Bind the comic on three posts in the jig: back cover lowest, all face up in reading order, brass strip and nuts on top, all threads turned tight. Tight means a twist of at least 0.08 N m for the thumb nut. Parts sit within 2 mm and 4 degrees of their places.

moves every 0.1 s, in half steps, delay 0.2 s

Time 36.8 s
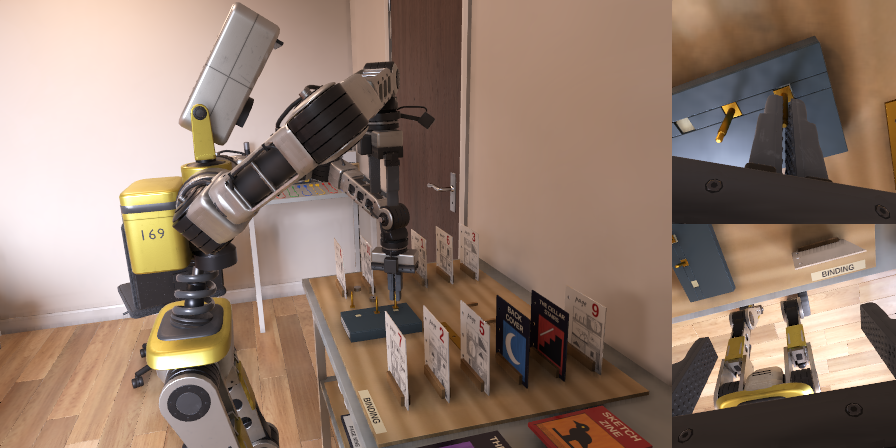C516 R522554482500600500517500402110e498512415 L533635541500600500593500463005e492554594

L500506500
L500504500
hold
hold
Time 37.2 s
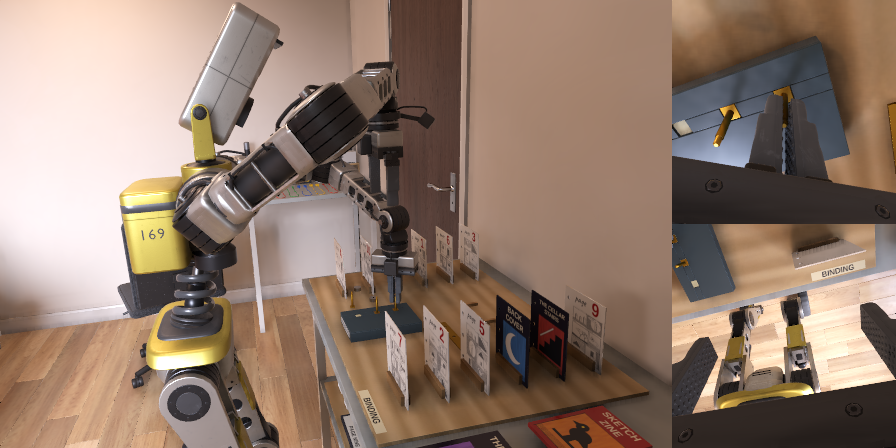C516 R522554482500600500517500402110e498512415 L533637541500600500593500463005e492555594

L500500500500500500513
hold
hold
hold
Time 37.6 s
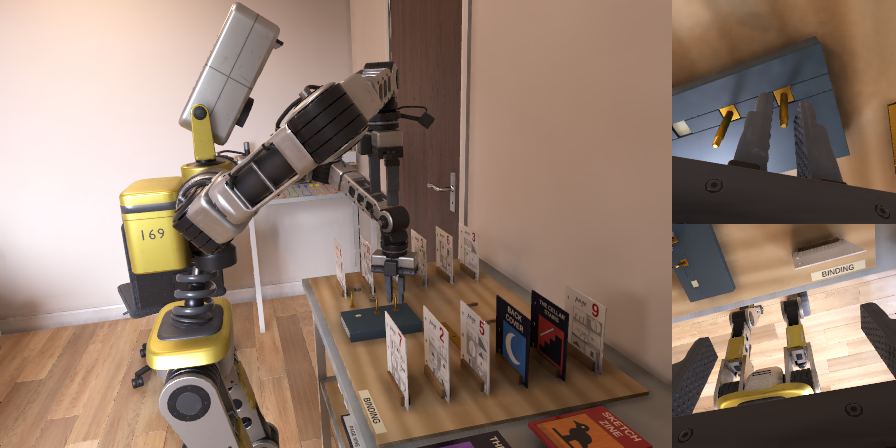C516 R522554482500600500517500402110e498512415 L533637541500600500593500463018e492555594

L500498500
L500482500
L497462502
L482450513503498498500
L461448525506498498522
L440464539509496496500
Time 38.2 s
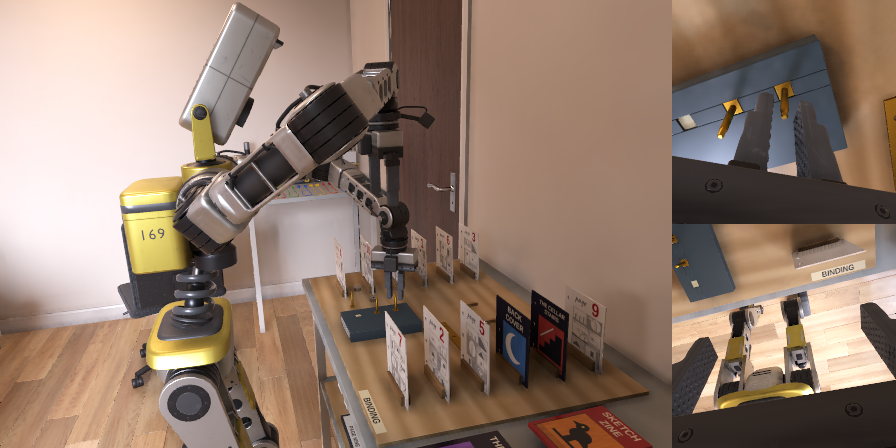C516 R522554482500600500517500402110e498512415 L532631541500600500593500463018e491551596

L423486551514496495500
L417498555514496495500e461472546
L420502553512496496500e462480541
L435520547510496498500
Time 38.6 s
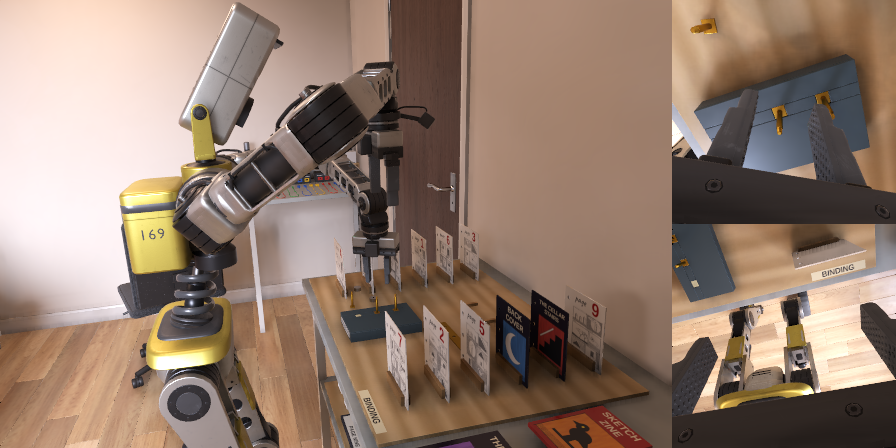C516 R522554482500600500517500402110e498512415 L518625551504600509594500466040e483544607

L454542539509496499500
L475546524
L494536512503500501500
L501520504
